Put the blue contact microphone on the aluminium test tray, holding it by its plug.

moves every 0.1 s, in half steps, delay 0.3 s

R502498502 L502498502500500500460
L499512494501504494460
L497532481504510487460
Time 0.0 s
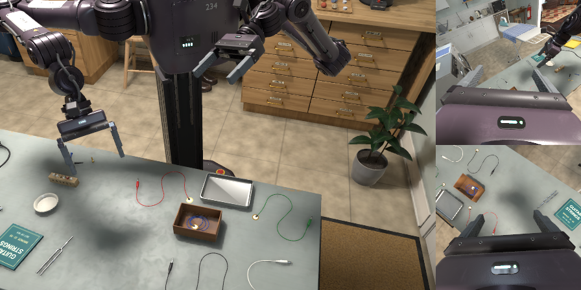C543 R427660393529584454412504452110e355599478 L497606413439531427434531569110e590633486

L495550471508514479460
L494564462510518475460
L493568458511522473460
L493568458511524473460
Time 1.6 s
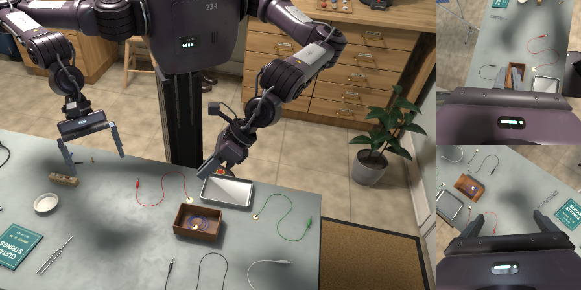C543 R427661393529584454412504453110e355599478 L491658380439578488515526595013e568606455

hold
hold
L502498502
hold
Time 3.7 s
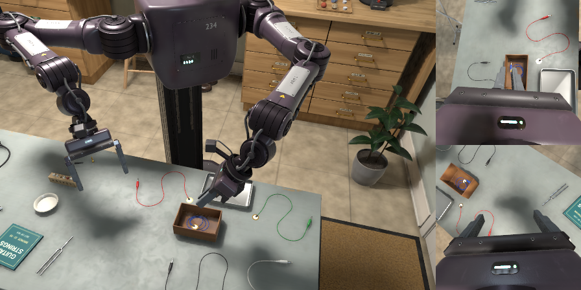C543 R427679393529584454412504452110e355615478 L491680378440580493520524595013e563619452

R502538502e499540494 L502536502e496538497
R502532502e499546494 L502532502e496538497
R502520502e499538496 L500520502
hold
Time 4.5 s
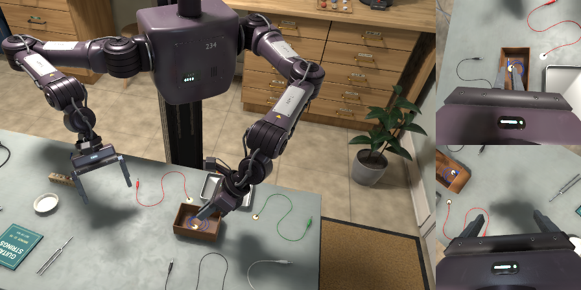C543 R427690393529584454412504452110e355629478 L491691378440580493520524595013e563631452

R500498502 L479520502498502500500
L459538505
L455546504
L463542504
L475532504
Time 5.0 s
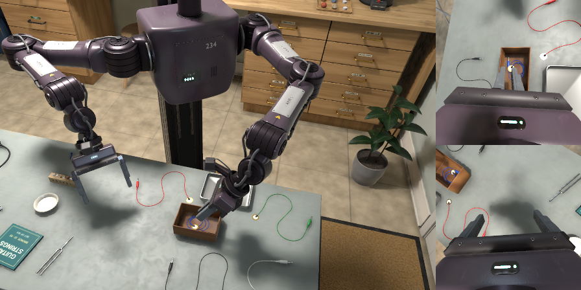C543 R427690393529584454412504452110e355629478 L488694378440580493521524595013e560633451

L488522500
L494514499
L496510499502500500500
L498506502511500498500
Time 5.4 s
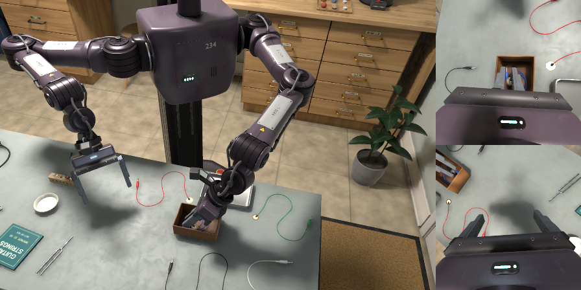C543 R427690393529584454412504453110e355629478 L481703378440580493521524595013e556637450

L499504506521500496500
L501506508527500495500e416468481
L501504508525500494488e411472487
L503502505515500496500
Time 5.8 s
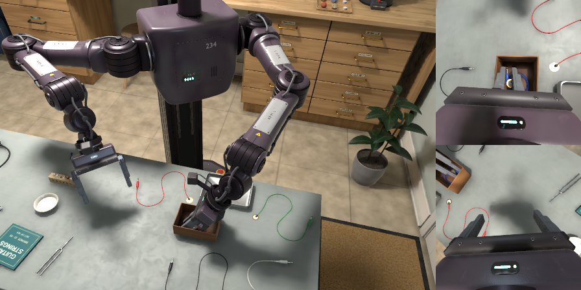C543 R427690393529584454412504452110e355629478 L480705377441580498521519596013e548635448

hold
hold
hold
L501500504
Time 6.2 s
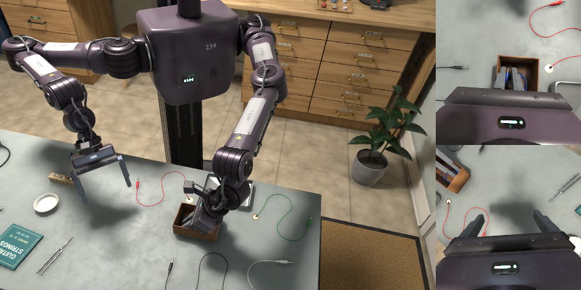C543 R427690393529584454412504453110e355630478 L480705378443581509522504598012e536632446

hold
hold
L499478508500498498500
L498452510500496498500e526468502
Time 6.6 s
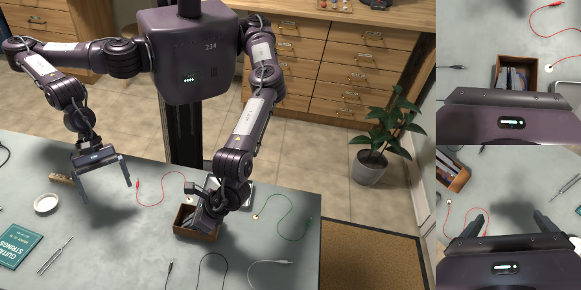C543 R427690393529584454412504452110e355630478 L480705378443581510522504598007e536632446

L497422508498490500500e550452507
R501498504 L493400503497480504500e561454511
L492390501497472508500
L492388497496468510500
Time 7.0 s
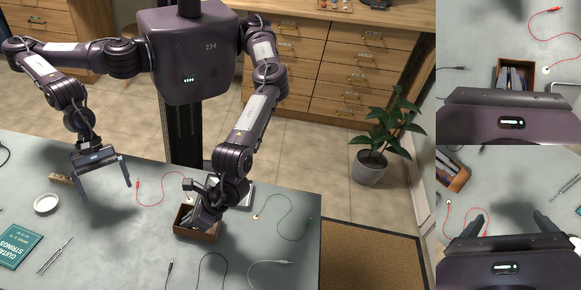C543 R427690393529584454412504452110e355629478 L480698378444582508519504598007e543625447

L495388495494466509500
L495390495495466507500
L497390495495464507500
L496390497493464507500
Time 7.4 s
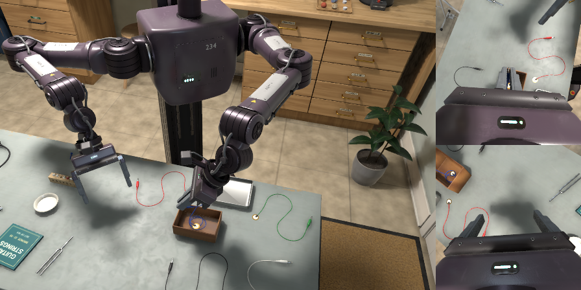C543 R427690393529584454412504452110e355630478 L478674377439579493497507600007e557619451

L498390498493466507500
L499388496493466507500
L501390494491466505500
L503390496491466505500
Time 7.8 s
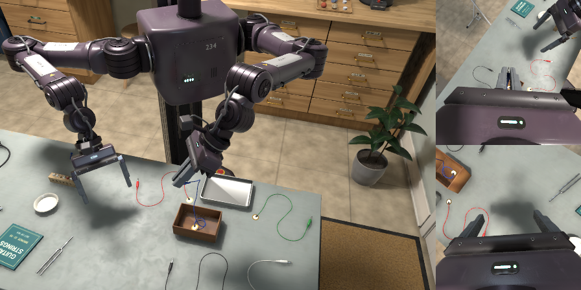C543 R427690393529584454412504452110e355630478 L477650376440575472470511595007e563612454

L505390495491464505500
L505390493491464503500
L507390493491466503500
L509390497491468503500e463424528
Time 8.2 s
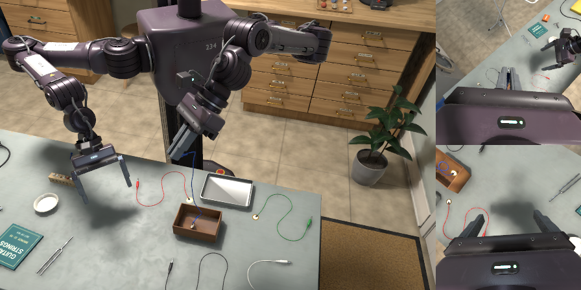C543 R427691393529584454412504452110e355630478 L477626374447571453446514583007e562602458

L509394508494480501500e463418540
L508396522e463430540
L508404534e469442539
L511416541e478444547
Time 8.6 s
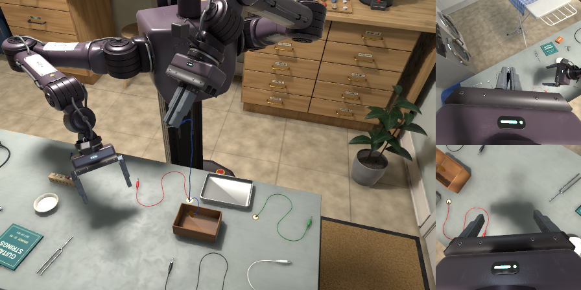C543 R427691393529584454412504452110e355629478 L479602373459566437427518566007e554585464

L514434545e492454547
L514452547e504470537
L514474545e517482529
L513492545e526490527
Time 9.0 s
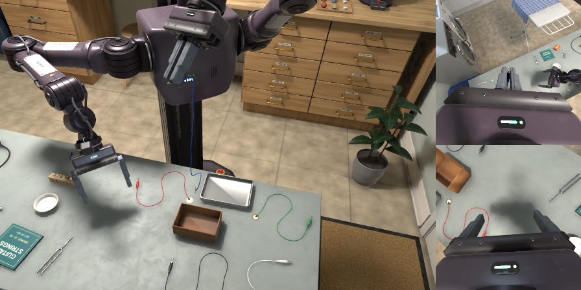C543 R427691393529584454412504452110e355630478 L481581381460566436426518565007e550573474

L513500545e530496524
L513502545
L514510545
L514522545
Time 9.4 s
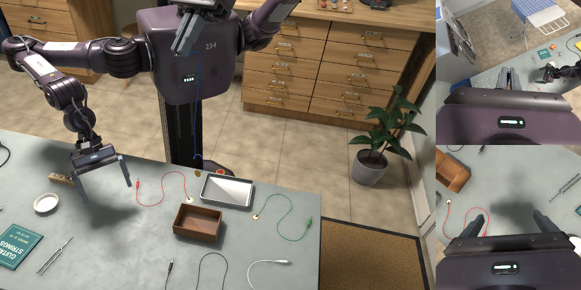C543 R427691393529584454412504452110e355630478 L483578389460566436426518565007e556571481

L514536545
L513548543
L510560536
L507564528
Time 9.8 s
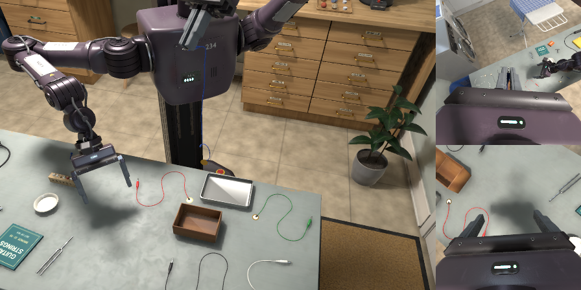C543 R427690393529584454412504452110e355630478 L486581398460566436426518565007e566573484

L504542515
L501514506
hold
hold
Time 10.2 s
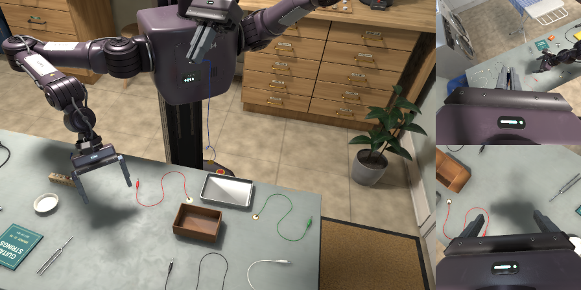C543 R427690393529584454412504452110e355630478 L488594405460566436426518565007e574579484

hold
hold
L503498505
L503498505
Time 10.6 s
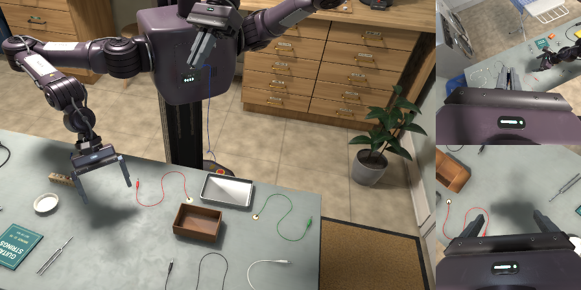C543 R427691393529584454412504452110e355630478 L488595405460566437426518565007e574579484

hold
hold
L502498502
hold
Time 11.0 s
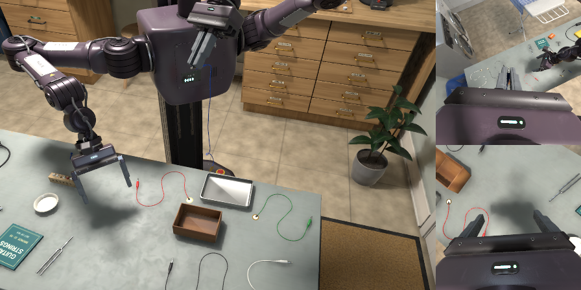C543 R427691393529584454412504452110e355630478 L488595405460566437426518565007e574579484

hold
hold
hold
hold
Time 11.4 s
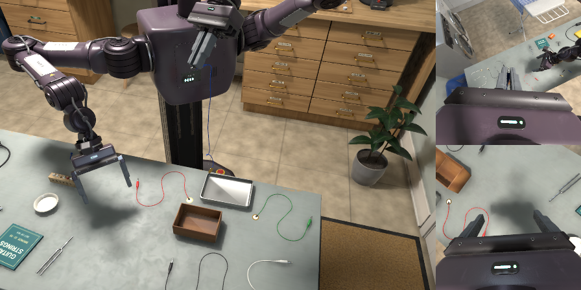C543 R427691393529584454412504452110e355630478 L488595405460566437426518565007e574579484

hold
hold
hold
hold
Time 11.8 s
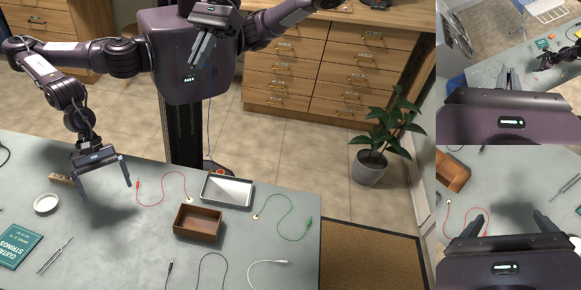C543 R427691393529584454412504452110e355630478 L488595405460566437426518565007e574579484

hold
hold
hold
hold
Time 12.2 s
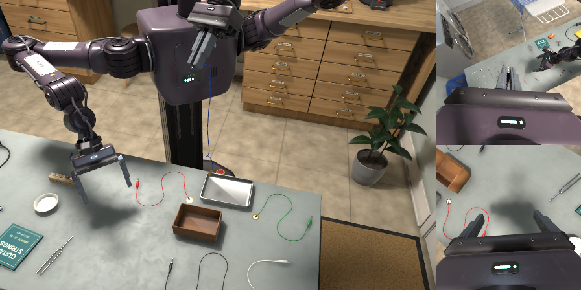C543 R427691393529584454412504452110e355630478 L488595405460566437426518565007e574579484

hold
hold
L510538502
L522574500500500502500
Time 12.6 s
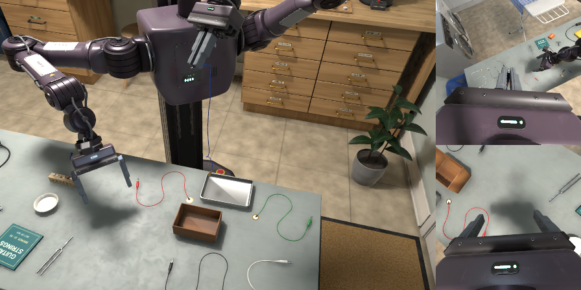C543 R427691393529584454412504452110e355630478 L488595405460566437426518565007e574579484

L553572499
L581550502
L593542504
L591544504
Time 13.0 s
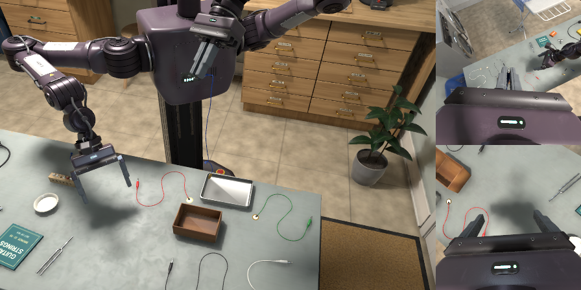C543 R427691393529584454412504452110e355630478 L491605404460566437426518565007e582586484

L589548501e547544545
L587550499
L586550497
L580556496
